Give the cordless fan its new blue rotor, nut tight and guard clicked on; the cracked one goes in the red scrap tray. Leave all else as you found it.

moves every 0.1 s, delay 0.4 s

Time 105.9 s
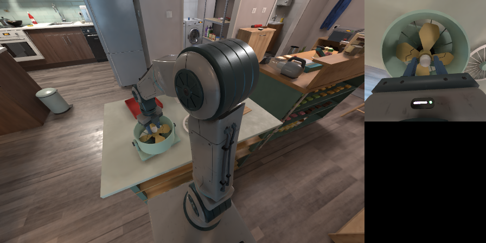C546 R463622352500600500565500576044e510520293 E478546

R501499500500506500500
R500500500500506500500e486501490
R500501500500505500500e485501490
R500499500500505500500e486501490
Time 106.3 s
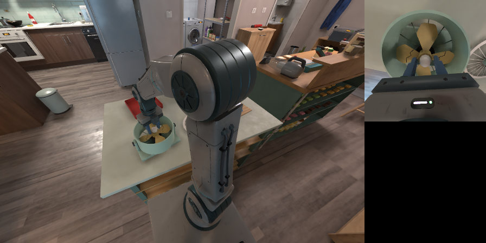C546 R462622352500600500571500570044e509520292 E478546

R501498501501504500500e490501491
R500499501
hold
hold
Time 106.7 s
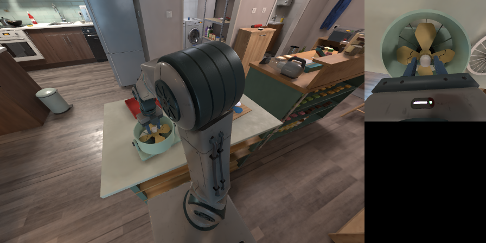C546 R463623352500600500577500564044e504521288 E478546

R500500500500500500460
R500500500500500500460
R501500500500500500468
hold
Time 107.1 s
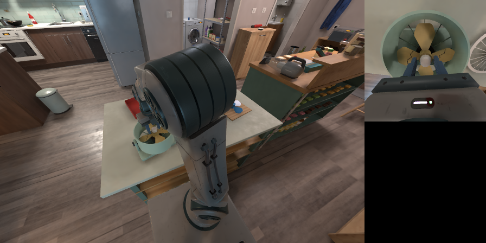C546 R462622352500600500579500561044e501521285 E478546

R500500500500497500500
R500500500499477499500
R500500500499456499500
R500500500500445499500
R500500500500443500500
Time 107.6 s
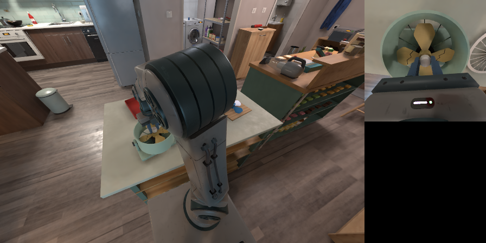C546 R463622352500600500579500561029e501521285 E478546

R500500500499442499500
R500500500500442499500
R500500500500443499500
R500500501499443499500
